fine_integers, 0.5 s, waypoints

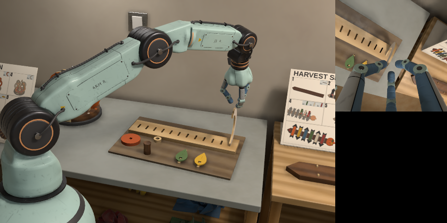R 565 -461 209, 22 -2 -97, -9 -100 0, 22, tips 0 -19 146, 16 10 146, -17 10 146. Base. Camera -781 -530 831, 87 21 -45, 25 -97 3
56451,-46115,20873,31130,-1341,3505,2237,0,-1893,14613,1625,977,14631,-1687,1011,14639,0,0,0

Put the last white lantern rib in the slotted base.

56551,-46190,20370,31089,-1331,3521,2230,0,-1879,14610,1563,927,14640,-1716,1055,14627,0,8,0
